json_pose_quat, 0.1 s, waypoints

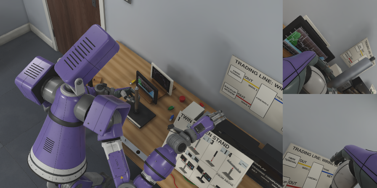R 354 -555 1147, 79 -22 -57, 47 -40 79, 96, tips 15 -12 123, 21 106 124, 4 106 125, -12 107 122. L 436 -95 899, -22 -98 -2, -97 22 5, 16, tips 15 -30 124, 24 -60 126, 7 -61 126, -10 -44 55. Base. Camera -533 -695 2320, 55 32 -77, 54 -84 3
{"right": {"position": [0.354, -0.555, 1.147], "rotation": [0.328, 0.770, 0.440, 0.324], "gripper": 0.096, "thumb": [0.015, -0.012, 0.123], "index": [0.021, 0.106, 0.124], "middle": [0.004, 0.106, 0.125], "ring": [-0.012, 0.107, 0.122]}, "left": {"position": [0.436, -0.095, 0.899], "rotation": [0.557, 0.459, -0.547, 0.425], "gripper": 0.016, "thumb": [0.015, -0.030, 0.124], "index": [0.024, -0.060, 0.126], "middle": [0.007, -0.061, 0.126], "ring": [-0.010, -0.044, 0.055]}, "base": [0.000, 0.000, 0.000]}

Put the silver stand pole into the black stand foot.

{"right": {"position": [0.353, -0.555, 1.147], "rotation": [0.330, 0.768, 0.443, 0.325], "ring": [-0.013, 0.107, 0.122]}, "left": {"position": [0.436, -0.097, 0.894], "rotation": [0.555, 0.462, -0.550, 0.421], "gripper": 0.002, "thumb": [0.018, -0.052, 0.117], "index": [0.022, -0.049, 0.122], "middle": [0.006, -0.052, 0.122]}}
